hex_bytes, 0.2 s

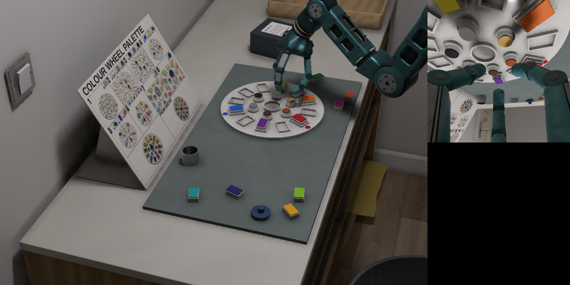R 170 1033 1693, -26 88 -40, 47 -24 -85, 42, tips 0 -30 152, 26 15 152, -25 14 152. Base. Camera 1121, -1 58 81, 100 3 0

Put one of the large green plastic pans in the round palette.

9B86EF6DF8E3841953B6C800800800800800800800800800800800800
